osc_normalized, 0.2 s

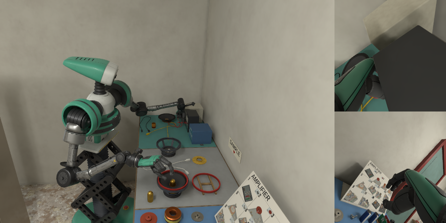R 533 -321 237, 76 -17 -63, 65 7 76, 29, tips 15 25 124, 23 68 125, 6 69 126, -10 40 66, -21 39 59. L 423 651 49, 16 -10 -98, 32 -94 15, 6, tips 15 -36 124, 24 -57 126, 7 -57 125, -10 -42 58, -22 -41 53. Base. Camera 730 -1121 886, -23 89 -38, 97 26 2

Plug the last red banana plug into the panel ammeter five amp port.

[0.000, 0.000, 0.000, 0.000, 0.000, 0.000, 0.39, 0.000, 0.000, 0.000, 0.000, 0.000, 0.000, 0.000, 0.000, 0.000, 0.000, 0.000, 0.000, 0.000, 0.000, 0.000, 0.031, -0.004, -0.002, 0.002, -0.003, -0.005, 1.00, 0.002, 0.000, 0.008, 0.000, 0.006, -0.006, 0.003, 0.006, -0.001, 0.000, 0.000, 0.000, -0.002, -0.005, -0.009, 0.000, 0.000, 0.000]
